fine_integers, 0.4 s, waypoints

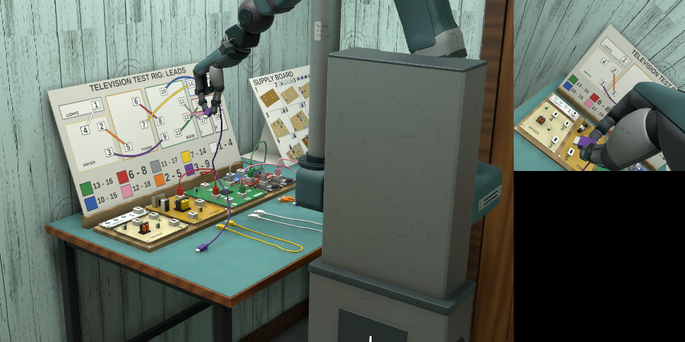R 25 523 334, -4 0 -100, 3 100 0, 3, tips 16 34 125, 16 57 126, 7 45 62. Base. Camera -1159 -515 698, 76 58 -31, 61 -79 0
2516,52286,33377,-401,-30969,-11,276,1599,3354,12526,1584,5712,12567,664,4548,6226,0,0,0

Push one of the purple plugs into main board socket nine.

10280,56431,26002,-1075,-31682,-325,0,1750,5207,11871,1942,3821,11771,658,4505,6269,-7,0,5
